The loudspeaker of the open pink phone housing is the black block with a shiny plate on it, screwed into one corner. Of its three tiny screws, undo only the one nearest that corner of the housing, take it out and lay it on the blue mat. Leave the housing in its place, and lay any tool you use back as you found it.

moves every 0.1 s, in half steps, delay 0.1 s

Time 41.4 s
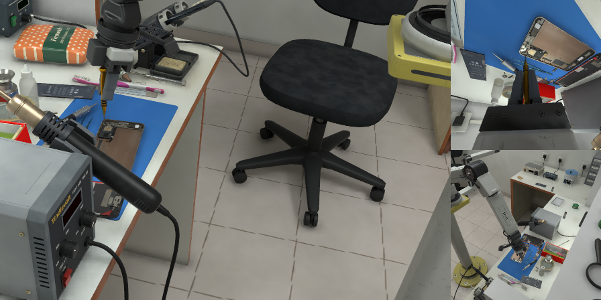C537 R463631455483598487562500421009

R500506500500416498500
R500506500500416498500
R500506500500416500500
R502506500500416500500
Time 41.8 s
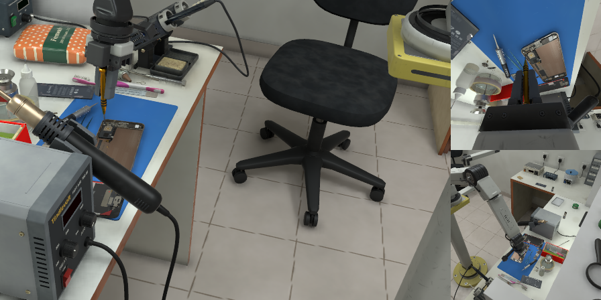C537 R463630456494598480596500471009

R500506500500414500500
R500506498500414500500
R500506498500416500500
R500506498500416500500
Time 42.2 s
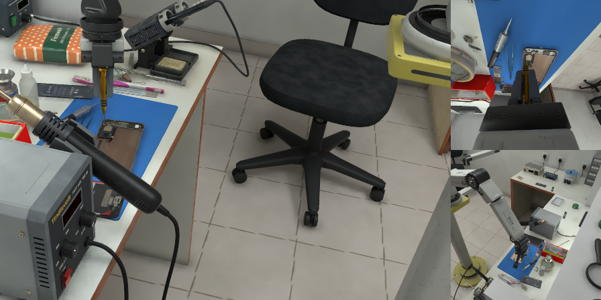C537 R463630456506598480595500532009

R502506498500414500500
R502506498500414500500
R502506498500416500500
R500506498500416498500
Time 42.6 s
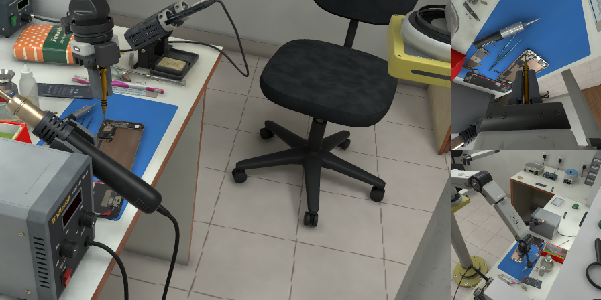C537 R462630456516598488559500581009

R500506498500416498500
R502506498500414500500
R502506498500414500500
R502506498500416500500
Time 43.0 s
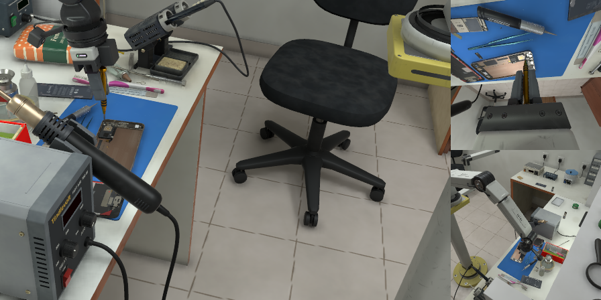C537 R462630455521598500501500600009

R502506498500416500500
R502506498500416500500
R502506498500416500500
R502506498500414500500
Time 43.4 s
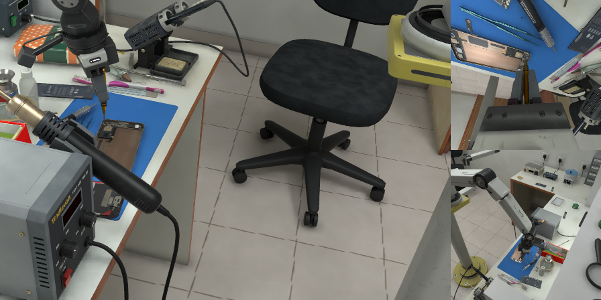C537 R462630455517598512443499582009

R504506499500414498500
R504506499500416498500
R504506499500416500500
R504506499500416500500
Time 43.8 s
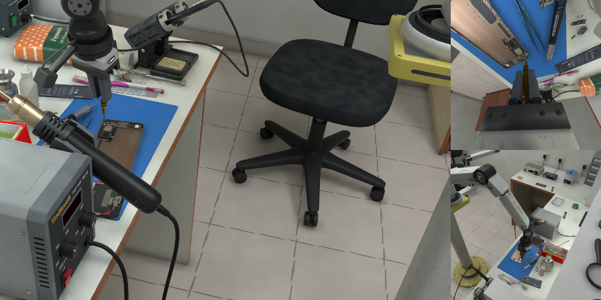C537 R463630455506598520406499534009

R504506499500416498500
R504506501500414498500
R504506501498414498500
R504506501498416498500
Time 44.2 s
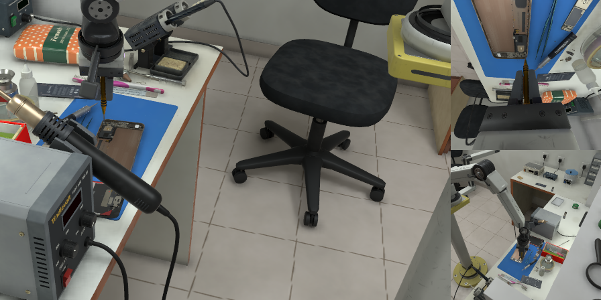C537 R463630455494598520404500473009

R504506501500420500500
R504506501500422500500
R504506501500428498500
R502506500500436498500
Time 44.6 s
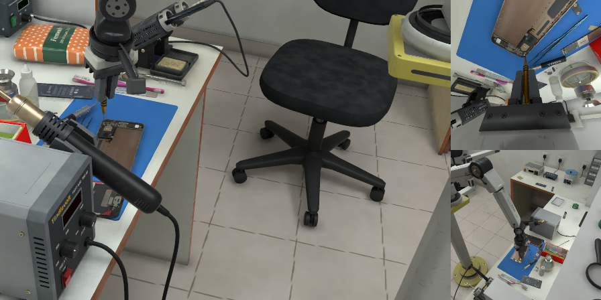C537 R463630455484598514433500426009

R504506501500442500500
R504506501500454500500
R502506500500476500500
R502506500500492498500
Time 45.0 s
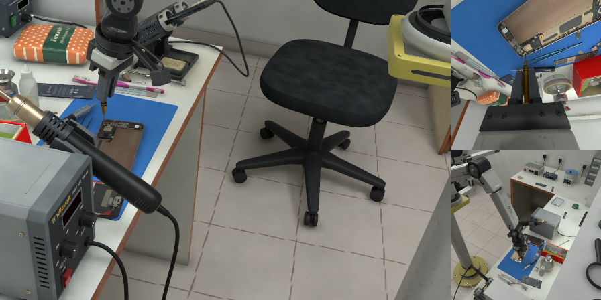C537 R463630455480598508459499409009

hold
hold
R502500500
R502492500
R502484500
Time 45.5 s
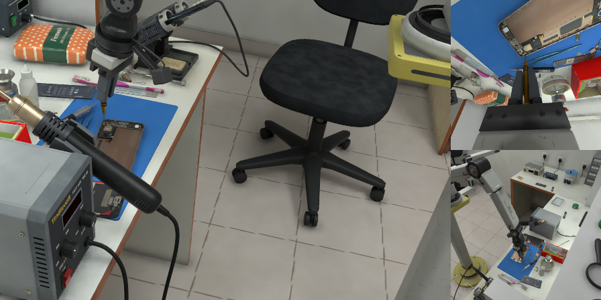C537 R463630455481598508460500408009

R500480500
R500488500
hold
hold
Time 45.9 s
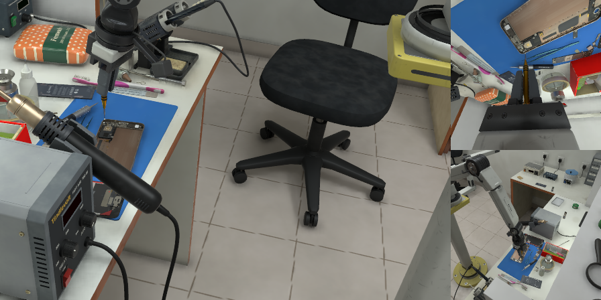C537 R463627455481598508460500408009

R500498500500524500500
R500498502500546500500
R498498502500556500500
R498498500500558500500
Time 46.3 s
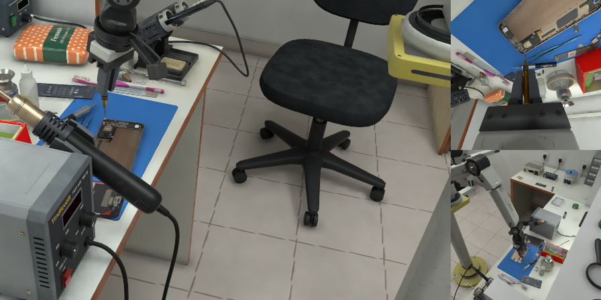C537 R463627455483598512441500419009

R498496500502566500500
R500496502502576500500
R498496502500584500500
R498498502500592500500
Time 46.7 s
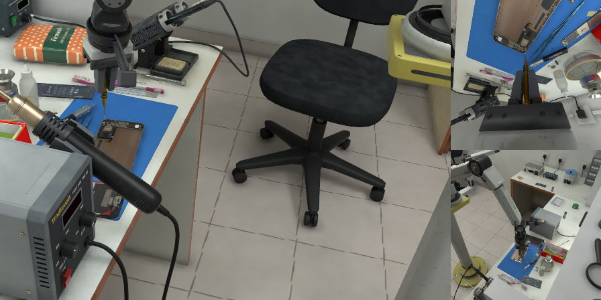C537 R463626455491598520409500458009

R498496502500600500500
R497496503500606500500
R499496504500610500500
R499496504500614500500
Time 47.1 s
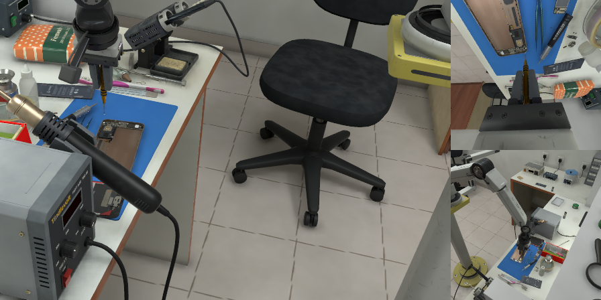C537 R462626456507598520405500531009

R499496504500614500500
R497496505500612500500
R499496506500612500500
R499496504500614500500
